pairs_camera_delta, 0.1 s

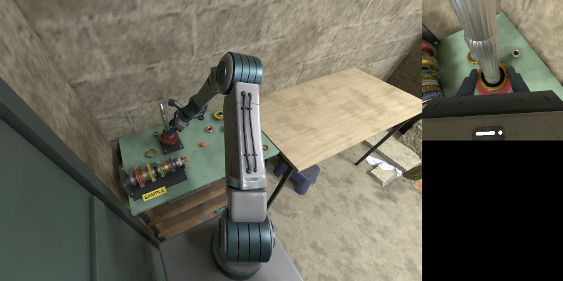R -216 -53 884, -72 48 51, -3 -75 66, 57. Camera 747, 0 -66 -75

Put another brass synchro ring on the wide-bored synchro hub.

position x=+0 y=+0 z=+0 grip=+36
